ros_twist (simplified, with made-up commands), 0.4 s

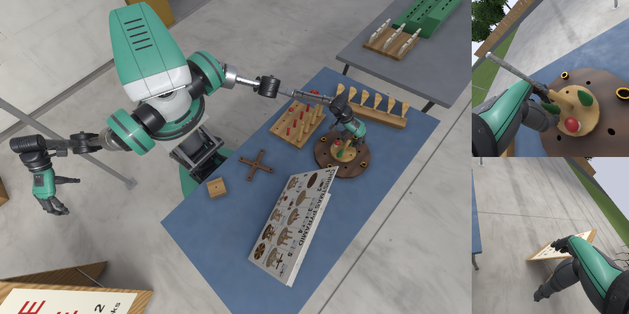R 111 -508 1075, 0 0 -100, 67 -74 0, 96, tips 15 -12 123, 21 106 124, 4 106 125, -13 107 122, -28 104 102. L 696 466 835, 3 0 -100, -97 -24 -3, 28, tips 15 -25 124, 24 -68 126, 6 -68 126, -10 -42 59, -22 -41 53. Base. Camera 769 -191 1744, -41 25 -88, 71 69 -13

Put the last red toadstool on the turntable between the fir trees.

right_twist: {linear: {x: 0.000, y: 0.000, z: 0.000}, angular: {x: 0.00, y: 0.00, z: 0.00}}
right_gripper: {position: 0.096}
right_thumb: {thumb_x: 0.000, thumb_y: 0.000, thumb_z: 0.000}
right_index: {index_x: 0.000, index_y: 0.000, index_z: 0.000}
right_middle: {middle_x: 0.000, middle_y: 0.000, middle_z: 0.000}
right_ring: {ring_x: 0.000, ring_y: 0.000, ring_z: 0.000}
right_little: {little_x: 0.000, little_y: 0.000, little_z: 0.000}
left_twist: {linear: {x: -0.002, y: 0.001, z: 0.042}, angular: {x: 0.00, y: 0.00, z: 0.00}}
left_gripper: {position: 0.037}
left_thumb: {thumb_x: 0.000, thumb_y: 0.009, thumb_z: 0.001}
left_index: {index_x: 0.000, index_y: -0.009, index_z: 0.000}
left_middle: {middle_x: 0.000, middle_y: -0.012, middle_z: 0.000}
left_ring: {ring_x: 0.000, ring_y: 0.002, ring_z: 0.013}
left_little: {little_x: 0.001, little_y: 0.003, little_z: 0.012}
cmd_vel: {linear: {x: 0.000, y: 0.000}, angular: {z: 0.000}}
